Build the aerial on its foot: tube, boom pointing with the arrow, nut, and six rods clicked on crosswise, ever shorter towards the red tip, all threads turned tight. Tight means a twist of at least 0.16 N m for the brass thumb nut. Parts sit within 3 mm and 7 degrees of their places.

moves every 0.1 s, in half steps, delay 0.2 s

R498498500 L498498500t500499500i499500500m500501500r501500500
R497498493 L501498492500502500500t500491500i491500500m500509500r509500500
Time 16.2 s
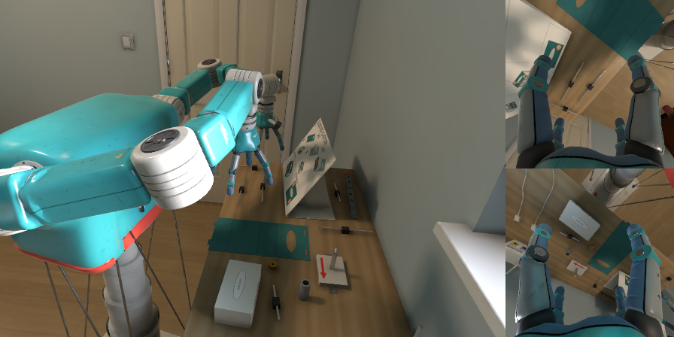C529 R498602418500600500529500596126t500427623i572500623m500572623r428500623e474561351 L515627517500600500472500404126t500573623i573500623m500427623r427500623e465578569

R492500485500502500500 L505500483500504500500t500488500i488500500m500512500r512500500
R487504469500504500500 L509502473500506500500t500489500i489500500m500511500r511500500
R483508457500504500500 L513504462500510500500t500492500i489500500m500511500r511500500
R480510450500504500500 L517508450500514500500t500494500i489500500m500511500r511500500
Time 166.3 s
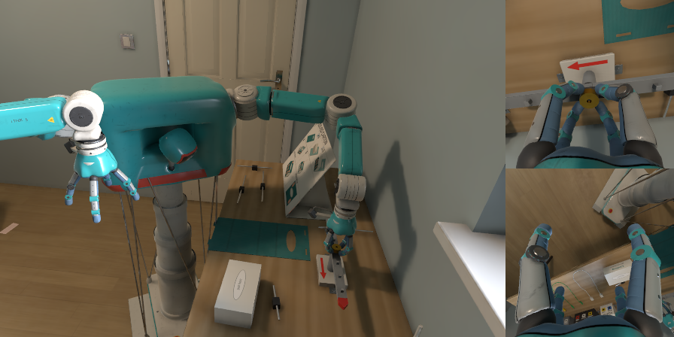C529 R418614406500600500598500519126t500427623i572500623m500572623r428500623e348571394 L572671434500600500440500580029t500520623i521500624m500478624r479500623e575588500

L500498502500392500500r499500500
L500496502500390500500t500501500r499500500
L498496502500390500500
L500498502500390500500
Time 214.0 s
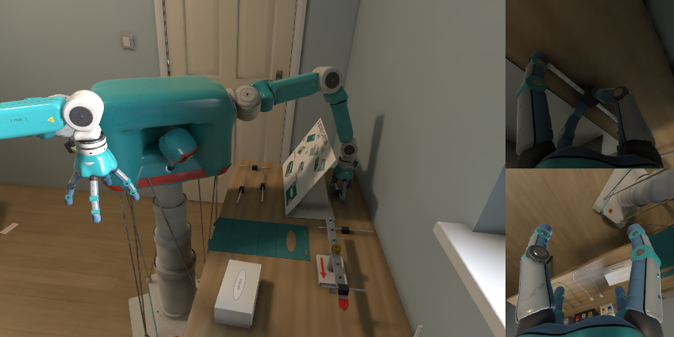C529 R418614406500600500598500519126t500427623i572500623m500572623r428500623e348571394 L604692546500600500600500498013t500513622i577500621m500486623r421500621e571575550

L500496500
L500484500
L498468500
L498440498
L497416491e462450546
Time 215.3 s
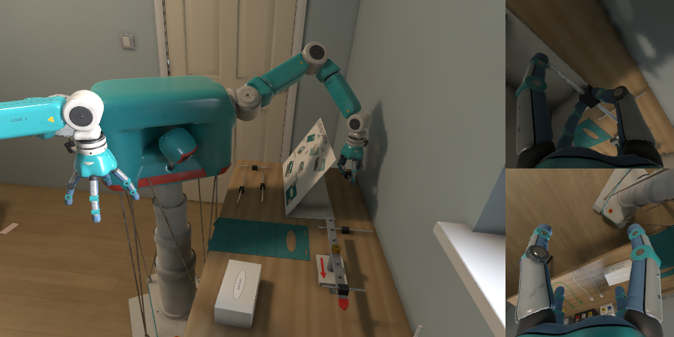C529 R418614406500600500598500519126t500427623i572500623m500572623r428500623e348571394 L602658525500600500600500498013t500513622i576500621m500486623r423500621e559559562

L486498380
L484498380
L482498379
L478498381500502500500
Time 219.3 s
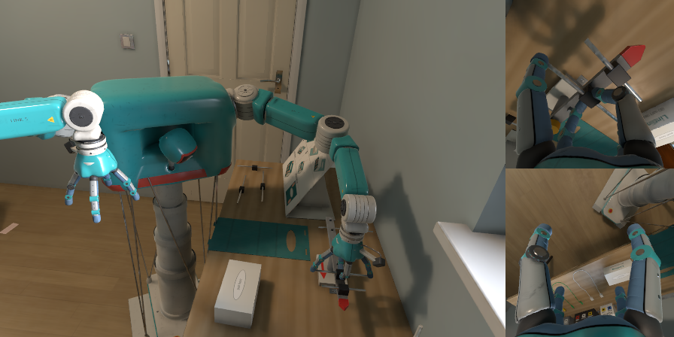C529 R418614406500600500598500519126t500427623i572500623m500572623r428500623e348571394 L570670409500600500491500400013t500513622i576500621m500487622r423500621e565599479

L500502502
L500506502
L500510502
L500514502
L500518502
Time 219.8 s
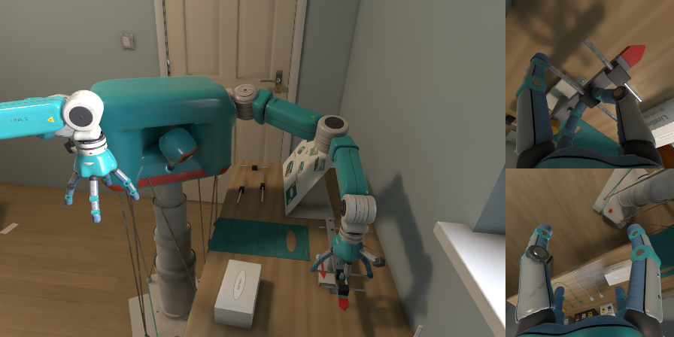C529 R418614406500600500598500519126t500427623i572500623m500572623r428500623e348571394 L570670409500600500491500400013t500513622i576500621m500487622r422500621e565599479

L500522502
L499524504
L499528504t500470476m500541461
L499532504
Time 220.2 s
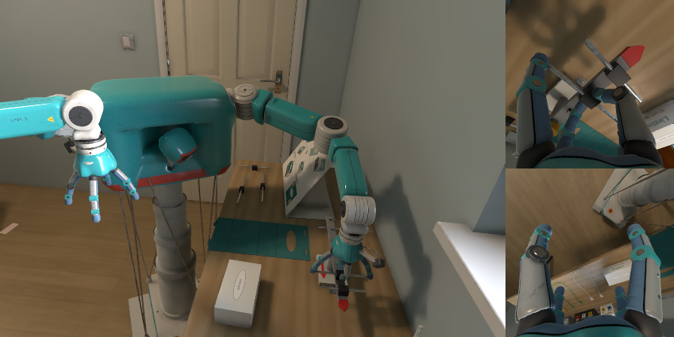C529 R418614406500600500598500519126t500427623i572500623m500572623r428500623e348571394 L570671409500600499491500400013t500513622i577500621m500487622r422500620e565599478

L499536504
L502500498500500500500
hold
hold
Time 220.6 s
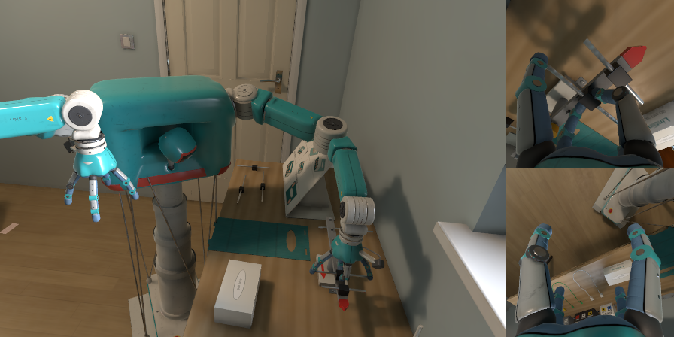C529 R418614406500600500598500519126t500427623i572500623m500572623r428500623e348571394 L570672409500600499491499400013t500512621i577500621m500486621r422500620e565600478

hold
hold
Lm500541459
hold
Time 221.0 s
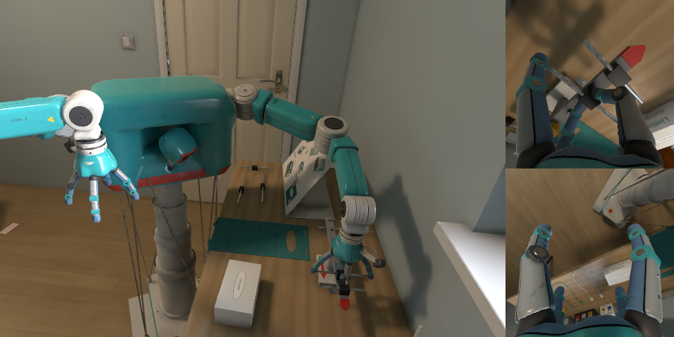C529 R418614406500600500598500519126t500427623i572500623m500572623r428500623e348571394 L570671409501600499491499400013t500512621i577500621m500486622r422500620e565599479

L500496498
L500492498
L500488498
L498486498
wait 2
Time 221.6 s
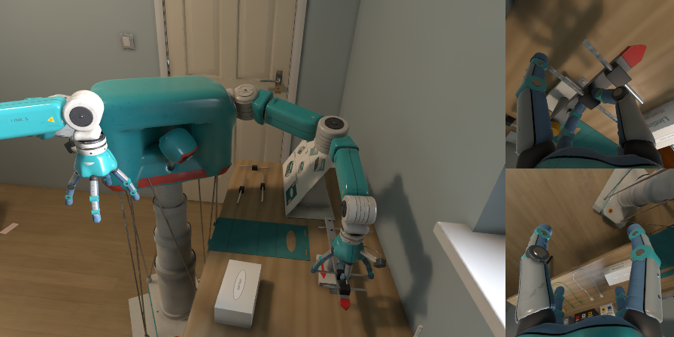C529 R418614406500600500598500519126t500427623i572500623m500572623r428500623e348571394 L571670409500600500491500400013t500512621i577500621m500486622r422500620e565599479

L498490498t500478485i499500500m500534474r502500501
Lt500493497m500512495r501500500
L498488498t500501500i500500501m500499500r500500499
L498486498t500502500i500500501m500498500r500500501
L498478498t500503499i499500500m500498499r500500501
L500470500t500505500i500500499m500498499r499500500
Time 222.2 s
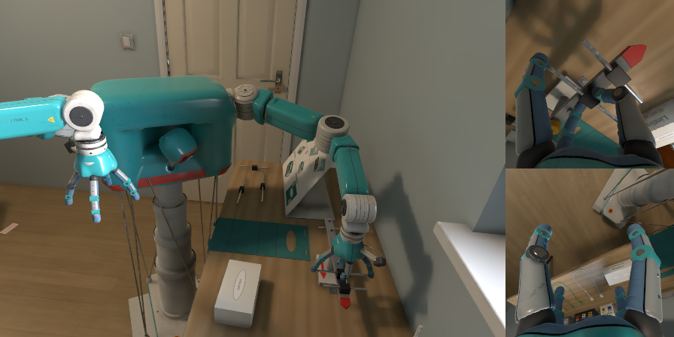C529 R418614406500600500598500519126t500427623i572500623m500572623r428500623e348570394 L570670409500600500491500400016t500513622i577500621m500484624r422500620e565599479

L495466503t500514501i508500495m500488499r491500495
L489462504t500516501i512500493m500484500r489500493
L474458508t500513501i511500493r489500493
L460456511i510500493r490500493
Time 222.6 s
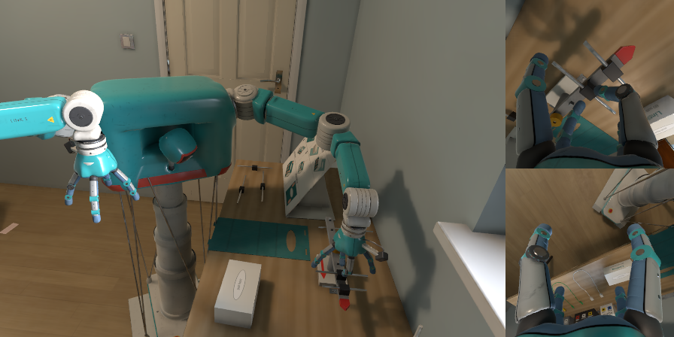C529 R418614406500600500598500519126t500427623i572500623m500572623r428500623e348571394 L570664408500600499491499400027t500520622i578500621m500480623r420500620e566596479

L442456517t500503500i508500494r492500494
L426454518
L411452522t500501500i504500497
L405452524r499500499
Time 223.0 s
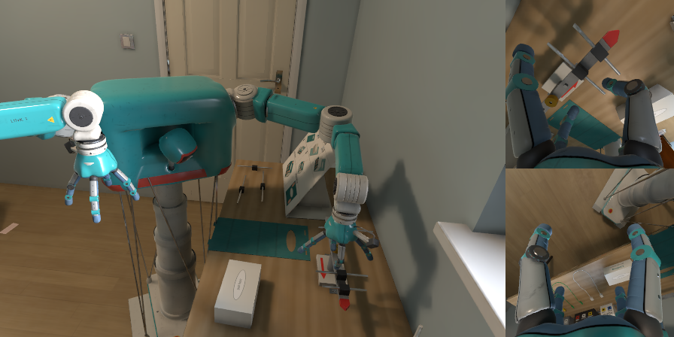C529 R418614406500600500598500519126t500427623i572500623m500572623r428500623e348571394 L561655410500600499491499400053t500533623i591500612m500467623r406500611e568591482

L411458523i502500498
L424468520i502500499
L447478513r499500499
L468484509r498500498
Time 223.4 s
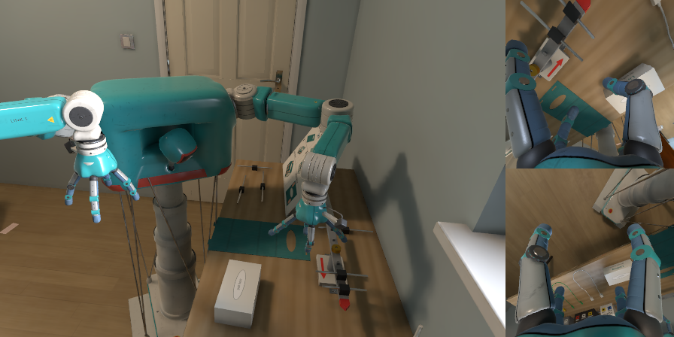C529 R418614406500600500598500519126t500427623i572500623m500572623r428500623e348571394 L542646414501600499491499400054t500533623i595500610m500466623r405500610e568586482

L485490506
hold
hold
hold
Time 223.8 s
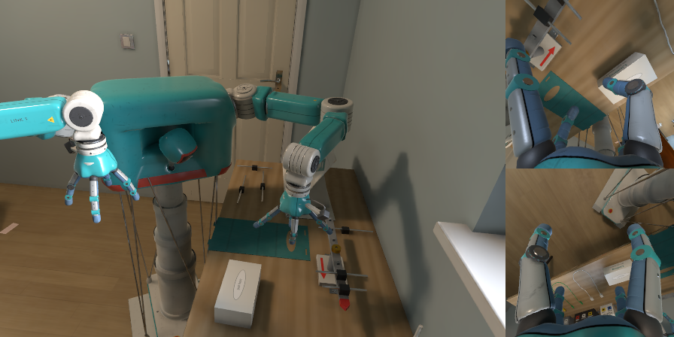C529 R418614406500600500598500519126t500427623i572500623m500572623r428500623e348571394 L533643416500600499491499400054t500533623i596500608m500466623r405500610e567584481

B497500503
B488500513
B476499528
R498494510 L498494510 B465499543
B455500554
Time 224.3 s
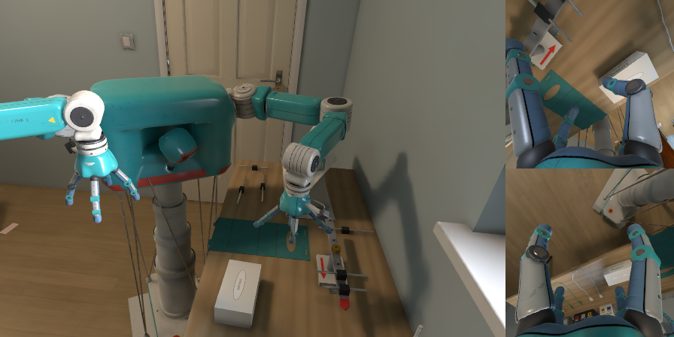C529 R419615407500600500598500520126t500427623i572500623m500572623r428500623e348571395 L534643419500600500493500400054t500534623i596500609m500466623r405500610e566584484

L499496504500500500500 B447501565
R500500500 B441501578
R499498504 L499496504 B439501586
B438502592
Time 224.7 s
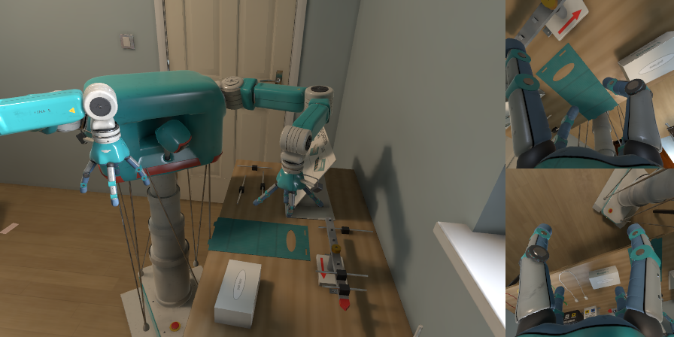C529 R421615423500600500595500532126t500427623i572500623m500572623r428500623e352571402 L533643449500600499505499400054t500534623i596500609m500466623r405500610e557584518

R500498500 L500498500 B442503593
B448503590
B456505581
B466506570
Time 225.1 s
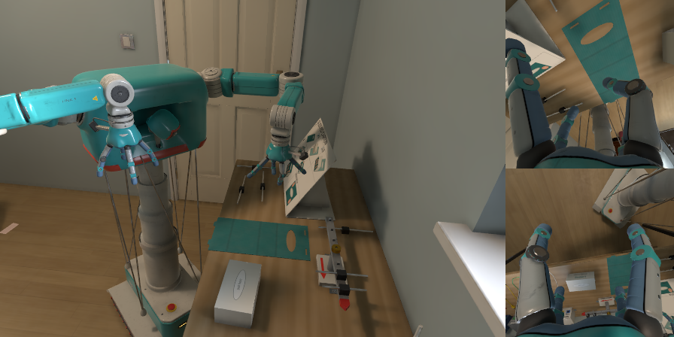C529 R421614445500600500587500549126t500427623i572500623m500572623r428500623e358571411 L527642492500600499523499403054t500534623i596500609m500466623r405500610e539584563

B477507556
B489508543
L503500496 B497508531
R502498498 B501509521
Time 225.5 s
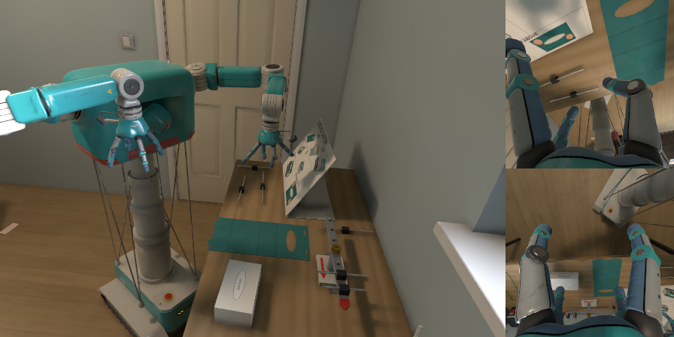C529 R423614458500600500580500560126t500427623i572500623m500572623r428500623e365571417 L522642518501600499535499406054t500534623i596500609m500466623r405500610e524584590

R496498497 B503509520
B504511521
B506512526
B508513534
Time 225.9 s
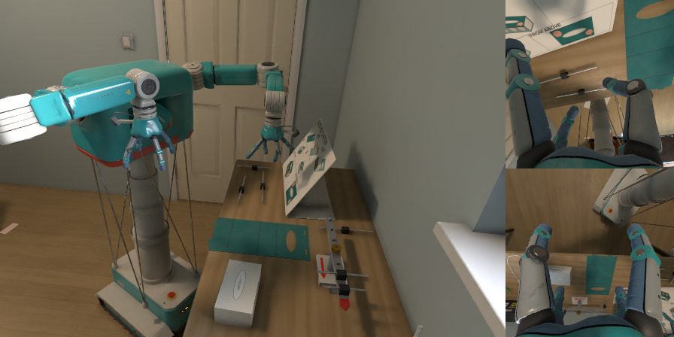C529 R432615460500600500574500567126t500427623i572500623m500572623r428500623e378571413 L525643529500600500544499410054t500534623i596500609m500466623r405500610e520584601

B509514538
B511516542
B512518543
B513520546
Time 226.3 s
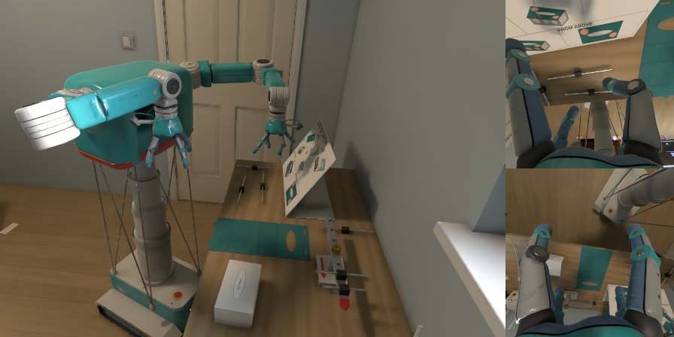C529 R448615463500600500564500577126t500427623i572500623m500572623r428500623e401571409 L530643544501600500556499417054t500534623i596500609m500466623r405500610e515584615

B514522550
L500498502 B514525553
R502498502 B515527556
L500498502 B515530558
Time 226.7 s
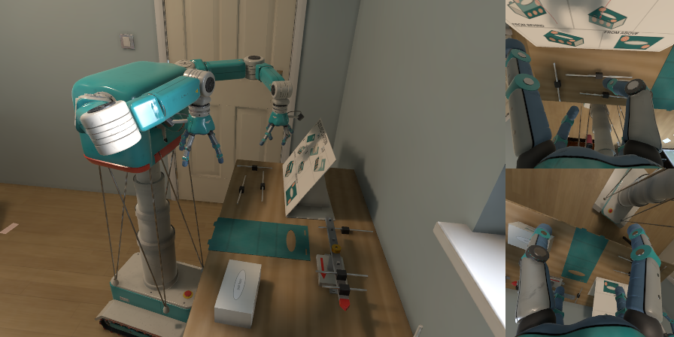C529 R470614470500600500547500588126t500427623i572500623m500572623r428500623e435571408 L534643567501600500572499431054t500534623i596500609m500466623r405500610e505584633

B515532558
B515535558
B516538557
B516540556
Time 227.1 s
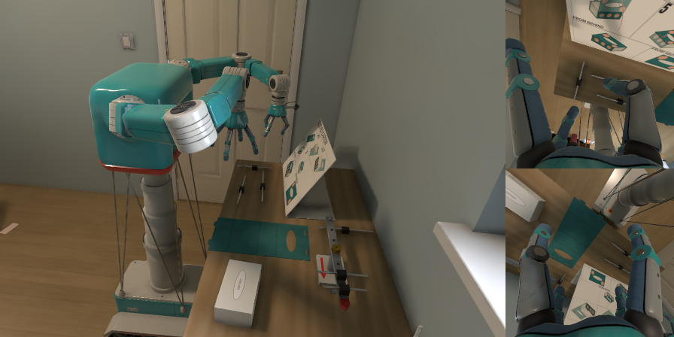C529 R494615484500600500525500597126t500427623i572500623m500572623r428500623e475571415 L533643593501600500586499450054t500534623i596500609m500466623r405500610e489584651

B517543553
B518545549
B518548546
B519550542
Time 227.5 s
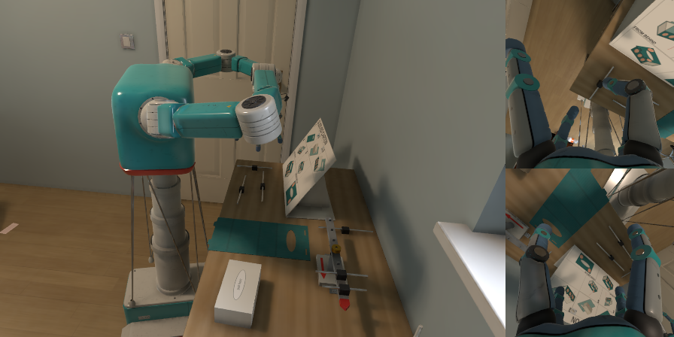C529 R513615503500600500501500600126t500427623i572500623m500572623r428500623e511571432 L526643618501600500596499471054t500534623i596500609m500466623r405500610e469584664

B520552536
R500498500 B518553530
B516554523
B514556516
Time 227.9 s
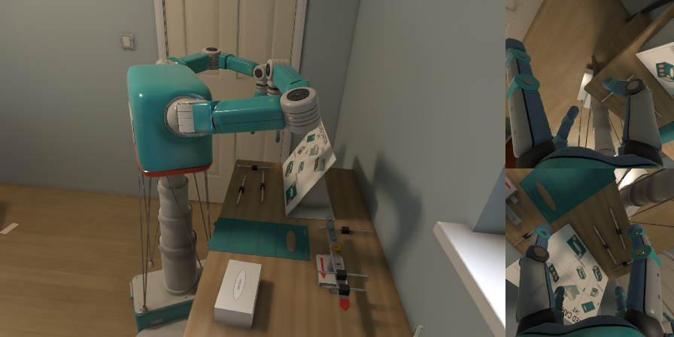C529 R526614522500600500482500598126t500427623i572500623m500572623r428500623e538571451 L516643637501600500600499490054t500534623i596500609m500466623r405500610e452584671

B512557508
L500498498 B510558501
B507559492
B504560484
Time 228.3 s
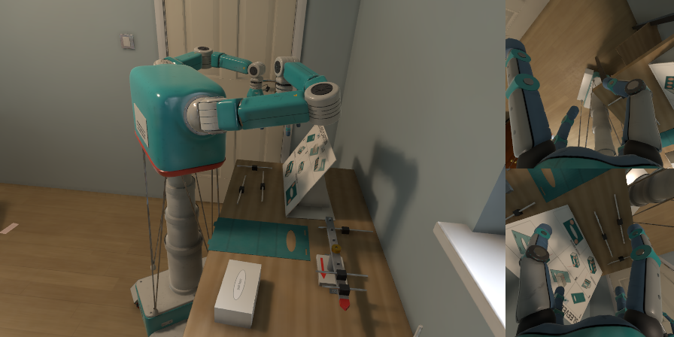C529 R533615535500600500471500596126t500427623i572500623m500572623r428500623e553571466 L510643648501600500600499502054t500534623i596500609m500466623r405500610e442584674

R495496495
hold
hold
hold
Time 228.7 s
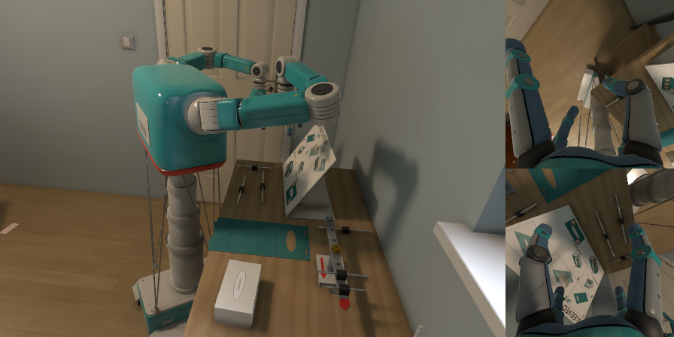C529 R533614532500600500474500597126t500427623i572500623m500572623r428500623e551570463 L515643646501600500600499498054t500534623i596500609m500466623r405500610e448584675

hold
hold
hold
L498496500
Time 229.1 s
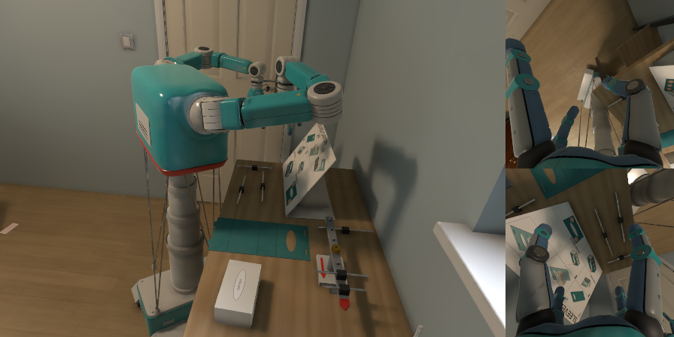C529 R534615536500600500470500596126t500427623i572500623m500572623r428500623e554571467 L511643649501600500600499502054t500534623i596500609m500466623r405500610e443584675

hold
B499500501
L498498500 B492500503
B480500501
